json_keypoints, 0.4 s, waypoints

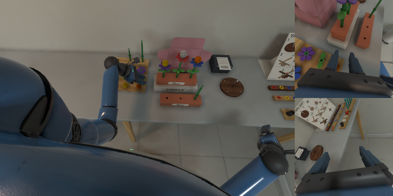R 454 -431 962, 71 -41 -57, -65 -70 -30, 94. L 554 247 917, 36 -58 -73, -85 -53 0, 33. Base. Camera 91 26 1604, 45 19 -87, 39 -92 0
{"right": {"points": [368.5, -382.4, 1030.7, 490.6, -391.7, 979.1, 416.7, -471.3, 944.4]}, "left": {"points": [510.5, 316.5, 1004.5, 530.9, 232.9, 916.7, 576.3, 261.1, 916.7]}, "base": [0.0, 0.0, 0.000]}

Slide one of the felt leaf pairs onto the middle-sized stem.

{"right": {"points": [368.6, -382.3, 1030.7, 490.7, -391.6, 979.1, 416.7, -471.2, 944.5]}, "left": {"points": [552.3, 414.9, 981.2, 566.6, 333.3, 890.3, 613.5, 358.9, 890.4]}, "base": [0.0, 0.1, 0.000]}
